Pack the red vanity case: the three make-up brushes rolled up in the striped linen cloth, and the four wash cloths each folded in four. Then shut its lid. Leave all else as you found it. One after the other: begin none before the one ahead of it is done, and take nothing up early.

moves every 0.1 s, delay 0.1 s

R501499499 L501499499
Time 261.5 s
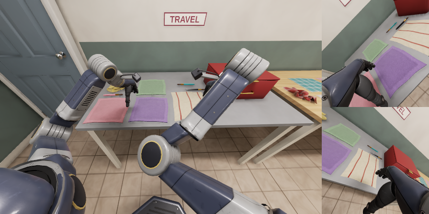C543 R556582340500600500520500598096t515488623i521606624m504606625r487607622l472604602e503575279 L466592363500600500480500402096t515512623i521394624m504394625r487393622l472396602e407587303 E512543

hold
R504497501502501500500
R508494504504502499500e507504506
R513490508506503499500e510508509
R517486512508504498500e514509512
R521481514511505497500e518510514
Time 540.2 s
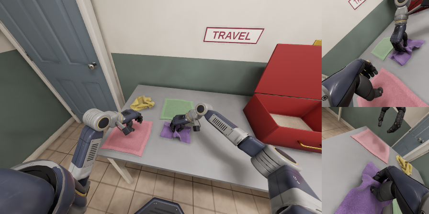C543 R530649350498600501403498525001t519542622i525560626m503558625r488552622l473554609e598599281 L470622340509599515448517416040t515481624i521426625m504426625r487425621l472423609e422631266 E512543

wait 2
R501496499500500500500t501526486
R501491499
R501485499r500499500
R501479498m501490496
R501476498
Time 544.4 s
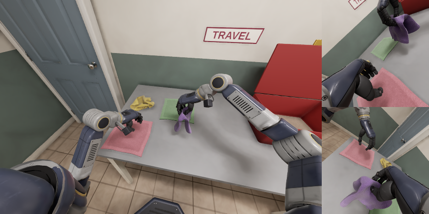C543 R536605349499600500411499546000t519543622i526559626m504556625r488551622l472552609e608577282 L470622339509599515448517416040t515481624i521426625m504426625r487425621l472423609e422631265 E512543

R514477503500517500500
R514479503500517500500
R515482502499518500500
R516483502499518500500e507484494
R515484503500518500500e507482494
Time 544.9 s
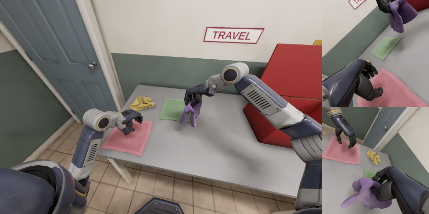C543 R545594351499600500432500573000t518543622i526559626m504556625r488551622l472552609e613569279 L470622340509599515448517416040t515481624i521426625m504426625r487425621l472423609e423631265 E512543

R515485503500518499500t502527486
R515486502500517499500
R515486502500517500500
R516487502500518500500
R516487502500518500500
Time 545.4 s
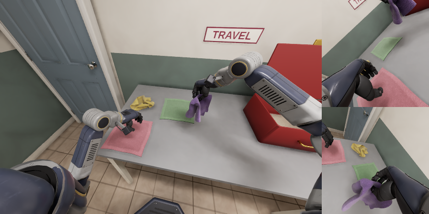C543 R553586353499600500460500592000t517543622i526558626m504556625r488551622l472552609e615560276 L470622340509599515448517416040t515481624i521426625m504426625r487425621l472423609e422631266 E512543

R516488503500518500500i493480492
R516489503500518500500r500499500e500486498
R516491502500518499500i495479491e500484497
R515491502500517499500
R516492502500517500500i500477490
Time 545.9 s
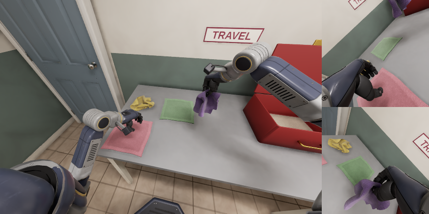C543 R562580355500600500494500600000t515544622i522559626m503556625r488551622l472552609e615553274 L470622340509599515448517416040t515481624i521426625m504426625r487425621l472423609e422631265 E512543

R515494503500517500500i497478491m501489495
R512496502500514500500
R508497501500509500500
R504499500500505499500t506527486r500499499l500499500
R501499499
